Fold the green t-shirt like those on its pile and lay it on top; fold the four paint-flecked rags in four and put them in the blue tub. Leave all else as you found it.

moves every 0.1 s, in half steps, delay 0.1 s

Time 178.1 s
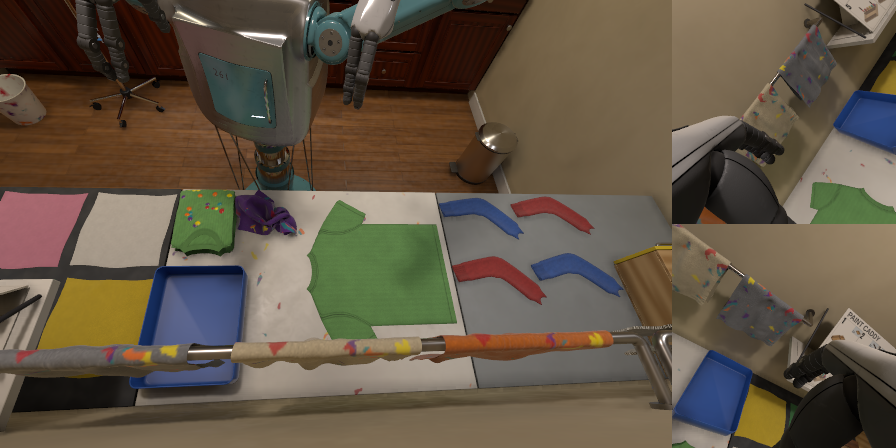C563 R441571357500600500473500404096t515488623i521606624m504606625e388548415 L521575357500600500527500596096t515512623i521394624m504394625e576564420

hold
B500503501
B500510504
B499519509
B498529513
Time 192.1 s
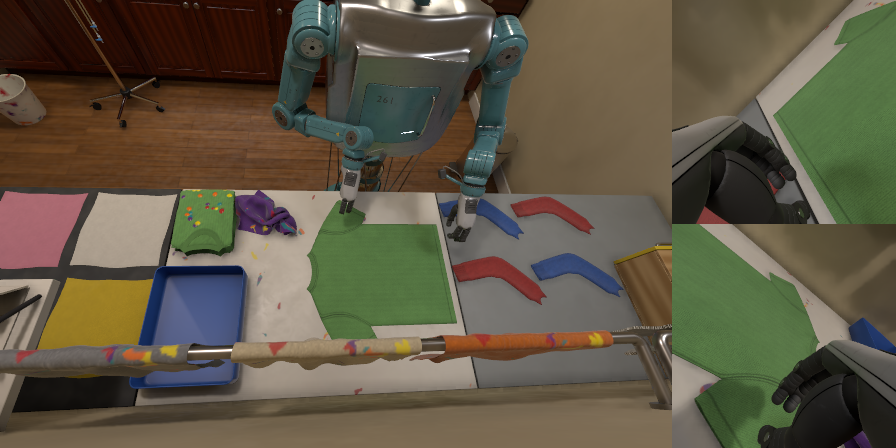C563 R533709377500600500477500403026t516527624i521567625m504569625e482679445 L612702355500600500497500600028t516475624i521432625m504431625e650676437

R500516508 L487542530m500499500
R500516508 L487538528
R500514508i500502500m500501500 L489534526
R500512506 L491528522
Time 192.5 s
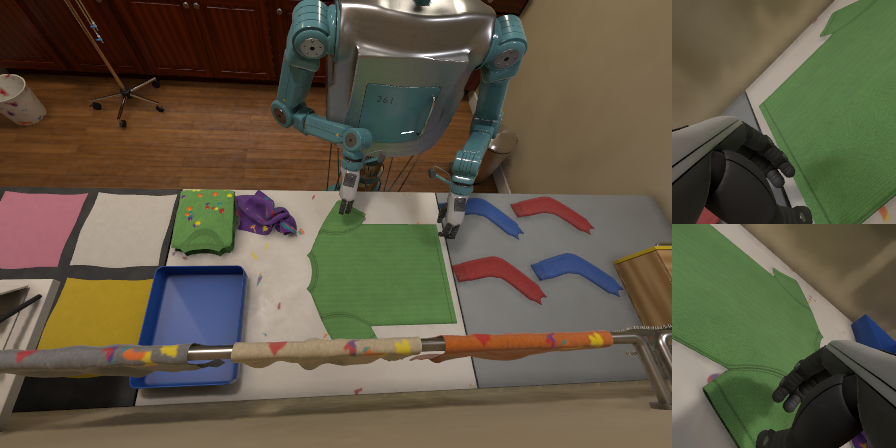C563 R533712378500600500477500403031t515524624i521570625m504570626e482679447 L609710360500600500497500600032t515476624i521429625m504430625e649676443

R502510504 L491522516
R500506504e494500498 L494516512
R500504502 L498510506
L500506504
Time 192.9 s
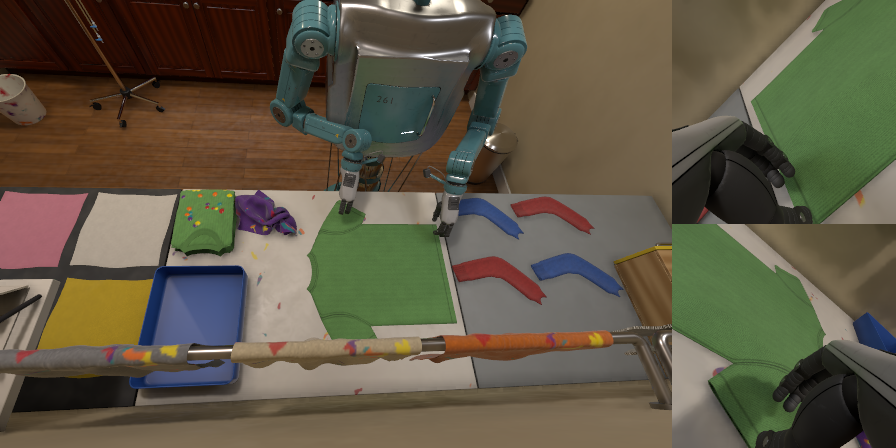C563 R533714379500600500477500403032t515523625i521570625m504570626e480679447 L608714363500600500497500600032t515476624i521429625m504430625e648676448

hold
hold
hold
R500504500 L500504498
R500508502 L500508500
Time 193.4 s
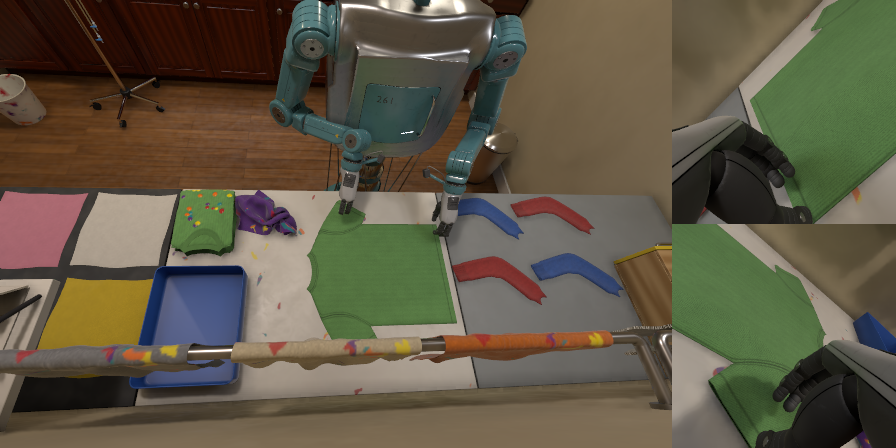C563 R533714379500600500477500403032t515523625i521570625m504570626e480679447 L608715364500600500497500600032t515476624i521429625m504430625e648676448

R500514502 L500512500
R500518500 L498516502
R500520500 L498520500
R500518500 L498520500
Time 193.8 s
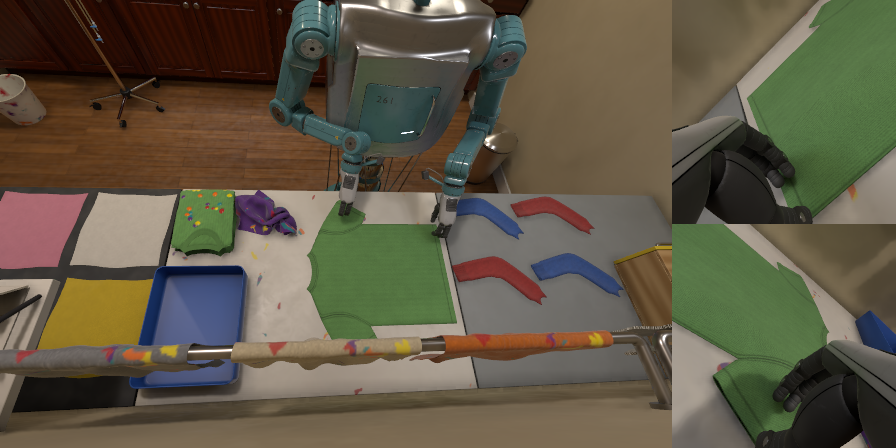C563 R533718379500600500477500403032t515523625i521570625m504570626e480678448 L608718364500600500497500600032t515476624i521429625m504430625e648676449

R500514500 L500514500
R500510500 L500510502
R500506500
hold
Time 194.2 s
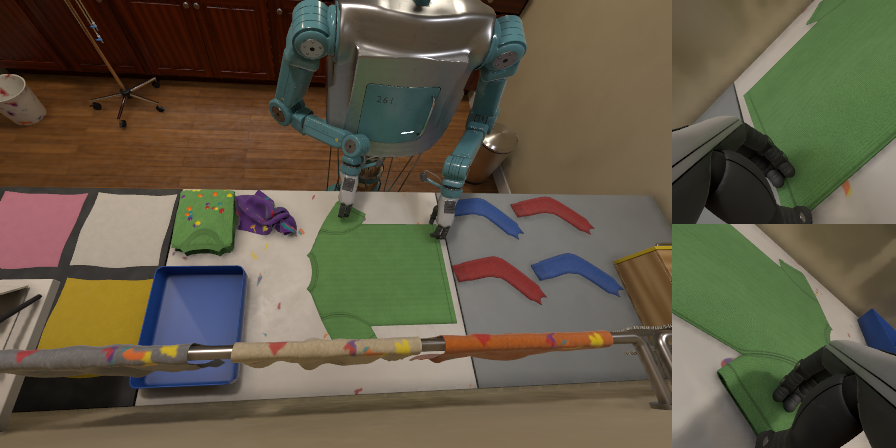C563 R533720379500600500477500403032t515523625i521570625m504570625e480678448 L608720364500600500497500600032t515476624i521429625m504430625e647676449

Rm500501500 L500504500i500501500
Rt501500500
hold
R500504500498500502500t500506500i500496500m500496500 L500504500498500500500t500496500i500504500m500504500
R500506500492500504500 L500506500492500500500
R500506500492500502500i500496500m500496500 L500506500490500500500i500504500m500504500
R498506498496500502500t500506500i500496500m500496500 L500506500t500497500i500504500m500504500
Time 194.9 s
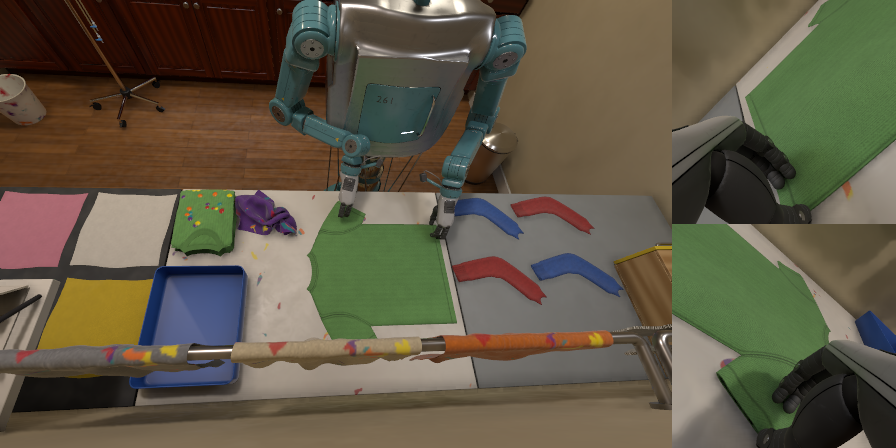C563 R533720379499600497477497403027t515526625i521567625m504567625e480678449 L608720363500600497497503600027t515474624i521432625m504433625e647676450

R496506494i500496500m500496500 L500506496t500497500i500504500m500504500
R496506492t500506499i500496500m500496500 L500506494i500504500m500504500
R496506492t500507499i500495500m500496500 L500506494t500496500i500505500m500504500
Ri500495500m500496500 L502506494t500495500i500505500m500504500
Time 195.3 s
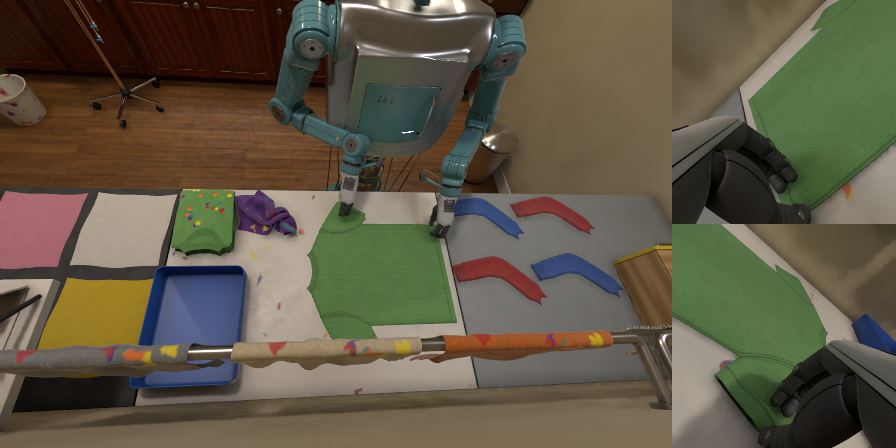C563 R533720378499600495477495403018t515529625i521562625m504562625e480678449 L607720363499600495497505600022t515474624i521437625m504438625e647676451

R498506494i500495500m500496500 L502506494t500495500i500505500m500504500
R498506494t500504500i500495500m500495500 L502506494t500494500i500505500m500504500
R498506494t501504500i500495500m500495500 L502508494t500493500i500505500m500504500
R496506494t501505500i500494500m500495500 L500508492t500493500i500505500m500504500
